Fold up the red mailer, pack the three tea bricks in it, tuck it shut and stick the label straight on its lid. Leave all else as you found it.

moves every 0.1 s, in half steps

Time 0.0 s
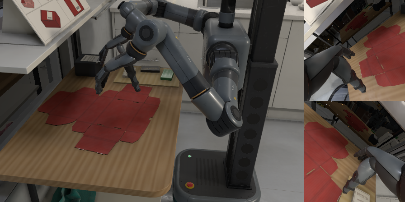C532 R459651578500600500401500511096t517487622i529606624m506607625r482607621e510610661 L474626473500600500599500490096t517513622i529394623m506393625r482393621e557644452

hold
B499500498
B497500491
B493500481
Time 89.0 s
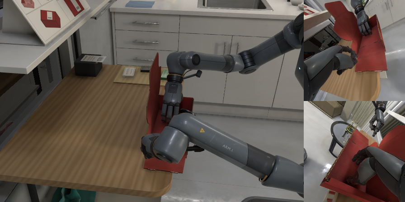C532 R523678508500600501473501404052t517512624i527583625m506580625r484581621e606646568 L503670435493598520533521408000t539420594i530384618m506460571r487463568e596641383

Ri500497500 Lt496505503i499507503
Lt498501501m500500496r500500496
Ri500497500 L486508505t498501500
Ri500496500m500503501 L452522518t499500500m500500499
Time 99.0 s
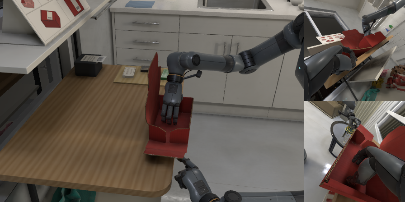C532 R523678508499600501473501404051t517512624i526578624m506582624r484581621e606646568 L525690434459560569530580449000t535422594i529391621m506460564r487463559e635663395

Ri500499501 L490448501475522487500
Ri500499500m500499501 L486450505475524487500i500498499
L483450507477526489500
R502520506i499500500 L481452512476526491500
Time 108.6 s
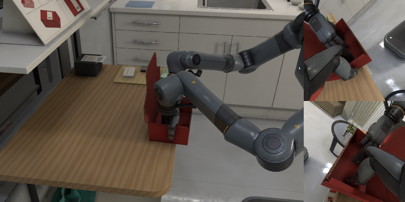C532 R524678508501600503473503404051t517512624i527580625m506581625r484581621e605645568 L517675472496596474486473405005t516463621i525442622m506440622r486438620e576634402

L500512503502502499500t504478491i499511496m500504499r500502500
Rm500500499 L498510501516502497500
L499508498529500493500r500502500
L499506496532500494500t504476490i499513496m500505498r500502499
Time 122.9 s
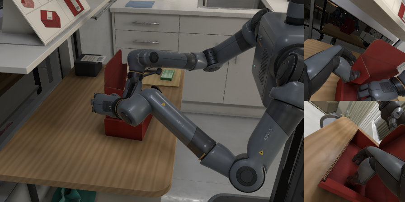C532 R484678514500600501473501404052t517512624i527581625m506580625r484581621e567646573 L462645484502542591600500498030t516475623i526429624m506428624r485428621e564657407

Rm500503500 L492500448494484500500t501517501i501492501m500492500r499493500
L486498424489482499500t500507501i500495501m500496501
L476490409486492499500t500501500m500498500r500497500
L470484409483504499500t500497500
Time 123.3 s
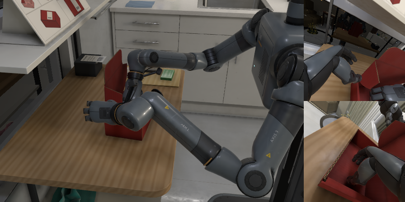C532 R484678514500600501473501404052t517512624i527582625m506581624r484581621e567646573 L460643470494549587600500507046t517485624i526423625m506423625r485423621e566655401

Ri500501500 L478488442
L490496480
Rm500502501
hold
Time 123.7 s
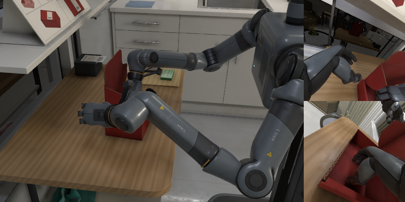C532 R484678514500600501473501404052t517512624i527582624m506581624r484581621e567646573 L457642462496553585600500504043t517483623i526423625m506423624r485423621e564652396

hold
hold
R504466502t500499500i500503501m500504501r500502500 L499462511480508502500
R504414505t500497500i500505501m500506501r500504500 L502422520463516503500
R502382514503506500500i500502500m500503500 L505404527456518504500
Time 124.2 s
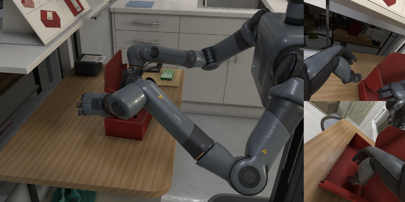C532 R484670514501600502473503404056t516511624i527585625m506585625r484583621e565643574 L457634464500564577600502498043t517483623i526423625m506423624r485423621e557646394

R513392533503516500500t500496500i500501500r500503500 L509410535456518504500
R524428570503532503500 L511416546456518504500
R535464603503548503500t500497500i500502500m500501500r500503500 L511424557456518504500
R541484619503554503500 L513432569456518504500
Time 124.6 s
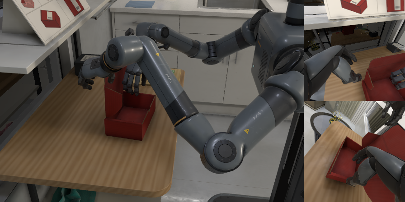C532 R489653528500600504452504412061t516508624i527586625m506586625r484586621e571641584 L459616472507585552599502485043t517483623i526423625m506423624r485423621e539628397

R542486620503556503500t500497500i500502500m500502500r500503500e589514550 L514438570459516504500
R544490616504554505500i500502500e588514537 L509464543474510504500
R544496613505554503500t500497500i500503500m500503500r500503500 L502488511
R547502611505554503500 L500500497
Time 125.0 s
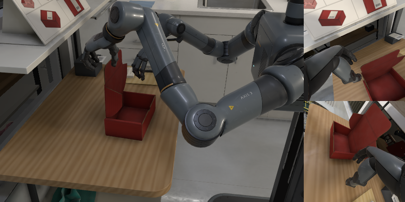C532 R499651554499600507420503440067t516505624i527589625m506588625r484589621e591644593 L461608482508594533597500477043t517483623i526423625m506423624r485423621e530617404

R550508611504556505500t500497500i500503500m500503500r500503500
R551514612503556503500
R551516612504554502500t501497500i500503500m500503500r500502500
R551516612505554503500e576512489
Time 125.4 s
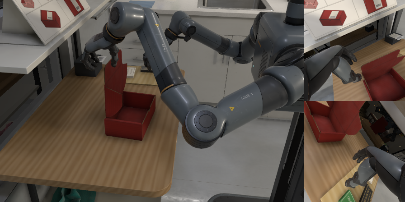C532 R508653575499600509404502472072t516502624i528591625m506591625r483592621e611646595 L461608482508594533597500477043t517483623i526423625m506423624r485423621e530617404

R551516612504556505500t500497500i500503500m500503500r500503500e569514482
R548516612504556505500e558510481
R546514606504550502500
R530510567503532500500
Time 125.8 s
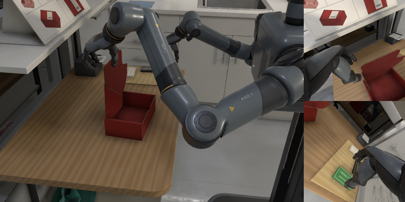C532 R520656602500599511402498517078t517499624i528594625m506594625r483595621e624648591 L461608482508594533597500477043t517483623i526423625m506423624r485423621e530617404

hold
hold
R499502498
hold
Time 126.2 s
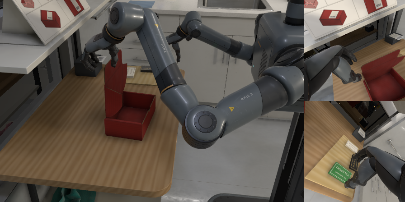C532 R522656605501599512403498523079t517499624i528595625m506594625r483595621e626648591 L461608481508594533597500477043t517483623i526423625m506423624r485423621e530617404

hold
L501498502
R502500499 L503496500
hold
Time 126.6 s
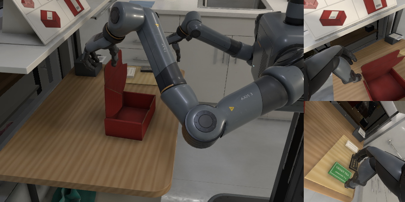C532 R522657605501599512403498522079t517499624i528595625m506594625r483595621e626648591 L462608482508594533597500477043t517483623i526423625m506423624r485423621e530617404

R501500502
hold
hold
R500542497
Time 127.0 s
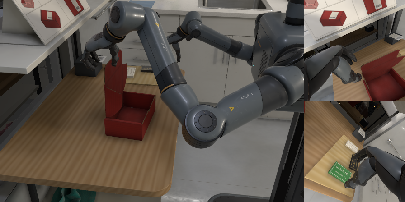C532 R522657605501599512403498522079t517499624i528595625m506594625r483595621e626648591 L462608482508594533597500477043t517483623i526423625m506423624r485423621e530617404

R499580496
R500580497
R502560499
R500546500
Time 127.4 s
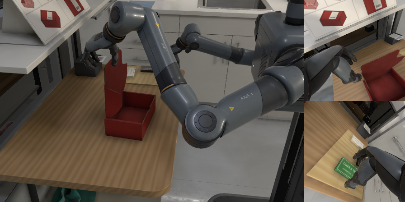C532 R522671605501599512403499523079t517499624i528595625m506594625r483595621e630651586 L462608482508594533597500477043t517483623i526423625m506423624r485423621e530617404

R500536500
R502522499
hold
R500506500
